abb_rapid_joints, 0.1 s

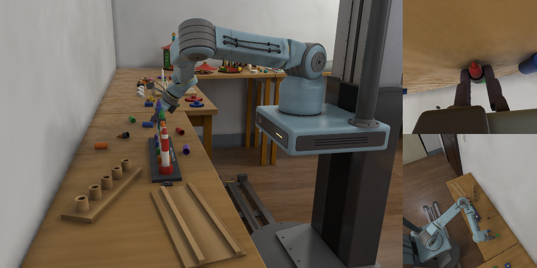R joints -23 77 -66 123 -26 -73 -78, 552 -203 15, 57 -19 -80, 33 94 1, 20. Torso joints 492. Base. Camera 595 1098 361, -16 -94 -30, -99 17 0
MoveAbsJ [-23.0,77.4,-65.7,122.7,-25.5,-73.1,-77.9], vmax, fine, tool0;
g_MoveTo 19.6;
Set_torso [492.2];
Set_base [0.0,0.0,0.0];

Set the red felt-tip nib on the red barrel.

MoveAbsJ [-23.5,76.2,-66.7,122.9,-27.8,-72.4,-77.0], vmax, fine, tool0;
g_MoveTo 0.0;
